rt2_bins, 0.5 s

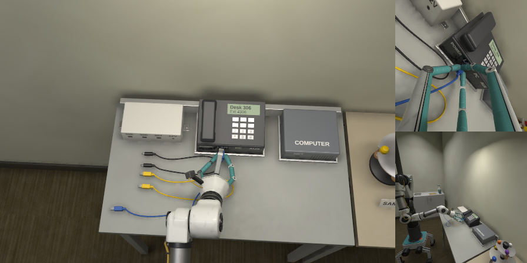R 704 -275 46, 83 9 -55, 35 -85 40, 6, tips 0 -7 198, 3 2 197, -12 12 200. Base. Camera 267 -347 1248, 38 12 -92, 29 -96 -1

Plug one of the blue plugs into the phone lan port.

0 130 128 128 128 128 128 255 128 127 128 129 131 128 128 129 128 128 128 128
